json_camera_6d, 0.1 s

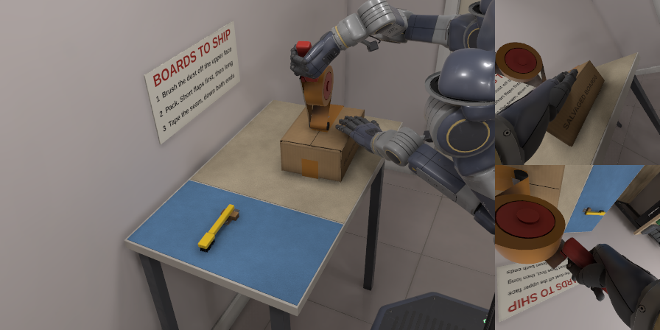R 105 -262 1175, -78 -18 60, -29 95 -8, 0, tips 45 66 105, 20 37 112, 6 29 80, -16 16 72, -22 24 82. L 319 -36 1273, -5 50 86, 29 84 -47, 29, tips 55 -104 74, 27 -144 97, 4 -154 102, -18 -144 97, -40 -123 85. Base. Camera 788, -9 -82 -57
{"right": {"position": [0.105, -0.262, 1.175], "rotation": [0.558, 0.239, 0.795, -0.288, 0.954, -0.085], "gripper": 0.000, "thumb": [0.045, 0.066, 0.105], "index": [0.020, 0.037, 0.112], "middle": [0.006, 0.029, 0.080], "ring": [-0.016, 0.016, 0.072], "little": [-0.022, 0.024, 0.082]}, "left": {"position": [0.319, -0.036, 1.273], "rotation": [0.956, -0.227, 0.188, 0.290, 0.836, -0.466], "gripper": 0.029, "thumb": [0.055, -0.104, 0.074], "index": [0.027, -0.144, 0.097], "middle": [0.004, -0.154, 0.102], "ring": [-0.018, -0.144, 0.097], "little": [-0.040, -0.123, 0.085]}, "base": [0.000, 0.000, 0.000]}

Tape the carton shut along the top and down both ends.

{"right": {"position": [0.094, -0.248, 1.157], "rotation": [0.554, 0.250, 0.794, -0.293, 0.951, -0.095], "gripper": 0.000, "thumb": [0.043, 0.074, 0.099], "index": [0.020, 0.034, 0.111], "middle": [0.006, 0.029, 0.079], "ring": [-0.018, 0.014, 0.067], "little": [-0.015, 0.026, 0.082]}, "left": {"position": [0.319, -0.036, 1.273], "rotation": [0.956, -0.227, 0.187, 0.290, 0.836, -0.466], "gripper": 0.029, "thumb": [0.055, -0.104, 0.074], "index": [0.027, -0.144, 0.097], "middle": [0.004, -0.154, 0.102], "ring": [-0.018, -0.144, 0.097], "little": [-0.040, -0.123, 0.084]}, "base": [0.000, 0.000, 0.000]}
